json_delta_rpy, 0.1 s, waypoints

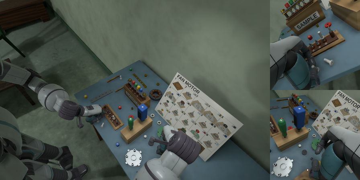R 534 -360 200, -30 7 -95, 77 61 -20, 8, tips 24 38 133, 26 78 136, 9 54 92. L 364 36 13, 0 1 -100, -99 -15 0, 0, tips 24 -43 133, 27 -70 136, 9 -54 92. Base. Camera 286 -554 999, 32 53 -79, 84 -55 -2

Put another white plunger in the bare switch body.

{"right": {"position": {"x": -0.4, "y": 0.9, "z": 0.4}, "rotation": {"roll": -0.1, "pitch": -0.1, "yaw": -0.2}, "grip": 0.07, "thumb": {"thumb_x": 0.1, "thumb_y": -0.6, "thumb_z": 0.0}, "index": {"index_x": 0.7, "index_y": -1.1, "index_z": 0.0}, "middle": {"middle_x": 0.0, "middle_y": 0.2, "middle_z": -0.6}}, "left": {"position": {"x": 0.0, "y": -0.5, "z": 4.9}, "rotation": {"roll": 0.4, "pitch": -0.3, "yaw": 0.0}, "thumb": {"thumb_x": 1.0, "thumb_y": -2.8, "thumb_z": -1.2}, "index": {"index_x": 0.5, "index_y": 2.0, "index_z": -1.4}, "middle": {"middle_x": 0.0, "middle_y": 0.0, "middle_z": -3.0}}, "base": {"forward": 0.0, "left": -0.1, "turn_left": 0.0}}
